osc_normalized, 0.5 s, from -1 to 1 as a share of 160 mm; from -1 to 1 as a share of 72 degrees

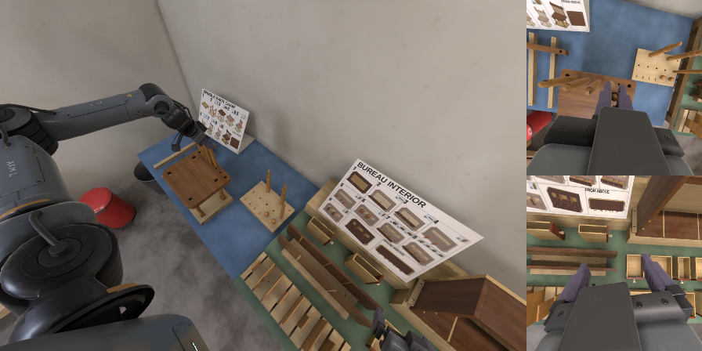R 410 -248 386, 60 -3 -80, 19 -97 18, 94. L 418 609 403, 38 0 -93, 0 -100 0, 14. Base. Head 46 57. Camera 209 50 997, 38 39 -84, 72 -69 0

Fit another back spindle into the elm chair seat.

[0.000, 0.000, 0.000, 0.000, 0.000, 0.000, -1.00, -0.010, 0.034, -0.038, 0.000, 0.000, 0.000, 1.00, 0.000, 0.000, 0.000, 0.000, 0.000]
